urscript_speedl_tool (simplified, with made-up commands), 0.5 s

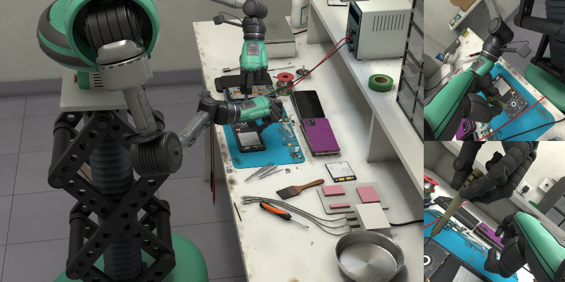R 161 1073 1592, 58 79 19, 75 -62 25, 15, tips 17 26 106, 17 68 108, 7 44 74, -10 40 66, -21 39 59. L 87 1007 1673, -2 100 3, 6 -3 100, 6, tips 15 -36 125, 24 -57 126, 6 -57 125, -10 -42 59, -22 -40 54. Base. Camera 1888, -1 58 81, 100 1 0

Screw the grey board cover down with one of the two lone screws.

right: speedl(in_tool([0.000, 0.000, 0.000, 0.00, 0.00, 0.00]), a=5)
right: rq_move(215)
right: set_thumb([0.000, 0.000, 0.000])
right: set_index([0.000, 0.000, 0.000])
right: set_middle([0.000, 0.000, 0.000])
right: set_ring([0.000, 0.000, 0.000])
right: set_little([0.000, 0.000, 0.000])
left: speedl(in_tool([-0.001, 0.000, 0.005, -0.03, -0.04, 1.82]), a=5)
left: rq_move(255)
left: set_thumb([0.000, 0.000, 0.000])
left: set_index([0.000, 0.000, 0.000])
left: set_middle([0.000, 0.000, 0.000])
left: set_ring([0.000, 0.000, 0.000])
left: set_little([0.000, 0.000, 0.000])
set_base([0.000, 0.000, 0.000])
